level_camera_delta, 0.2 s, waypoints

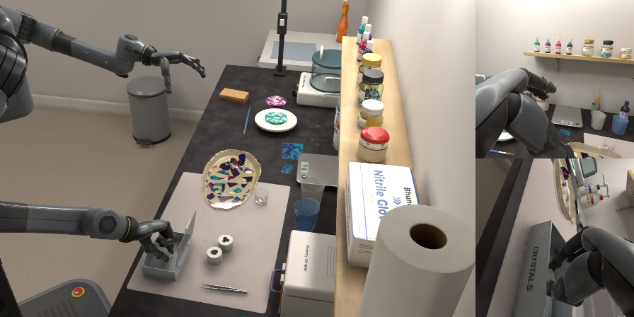R -179 978 916, 49 85 -21, 55 -12 82, 2, tips 15 33 123, 25 59 125, 6 44 67, -13 40 59. L -160 712 1399, 50 62 -60, -87 38 -32, 96, tips 17 13 122, 29 -106 123, 6 -107 125, -18 -107 121. Camera 1004, 0 59 81, 100 -1 0

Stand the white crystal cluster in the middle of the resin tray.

R498475503500500500498t503510497i499489496m500500497r500500499 L500500500
